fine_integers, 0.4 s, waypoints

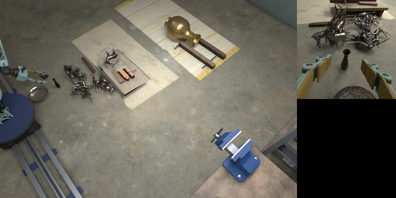R 461 195 206, 66 -29 -69, -40 -92 0, 90. Base. Camera 393 -1508 2051, 33 38 -87, 75 -67 -1
46134,19503,20641,26945,-5655,11505,9007,0,0,0

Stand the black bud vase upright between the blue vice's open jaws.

46200,19578,19441,26978,-5649,11502,9003,-1,0,0
